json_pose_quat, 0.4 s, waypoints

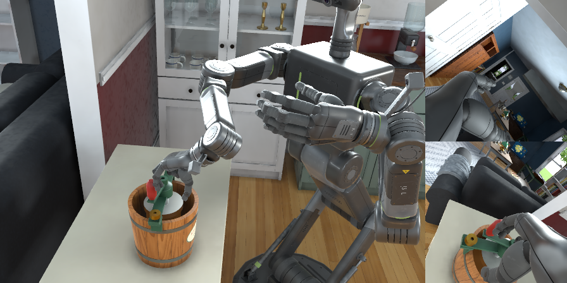R 571 8 302, 7 -12 -99, 52 -84 13, 62, tips 15 9 124, 24 85 125, 6 86 125, -10 41 66, -22 39 60. L 504 303 680, 25 -96 16, -96 -27 -11, 96, tips 15 12 123, 21 -106 124, 4 -106 125, -13 -107 122, -28 -104 102. Base. Camera 990 786 964, -49 -71 -50, -83 55 4
{"right": {"position": [0.571, 0.008, 0.302], "rotation": [0.065, 0.960, 0.273, 0.016], "gripper": 0.062, "thumb": [0.015, 0.009, 0.124], "index": [0.024, 0.085, 0.125], "middle": [0.006, 0.086, 0.125], "ring": [-0.010, 0.041, 0.066], "little": [-0.022, 0.039, 0.060]}, "left": {"position": [0.504, 0.303, 0.680], "rotation": [0.432, 0.490, -0.423, 0.627], "gripper": 0.096, "thumb": [0.015, 0.012, 0.123], "index": [0.021, -0.106, 0.124], "middle": [0.004, -0.106, 0.125], "ring": [-0.013, -0.107, 0.122], "little": [-0.028, -0.104, 0.102]}, "base": [0.000, 0.000, 0.000]}

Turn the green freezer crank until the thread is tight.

{"right": {"position": [0.609, -0.069, 0.302], "rotation": [0.062, 0.962, 0.266, 0.021], "gripper": 0.061, "middle": [0.006, 0.085, 0.125]}, "left": {"position": [0.504, 0.303, 0.679], "rotation": [0.431, 0.491, -0.423, 0.628]}, "base": [0.000, 0.001, 0.000]}
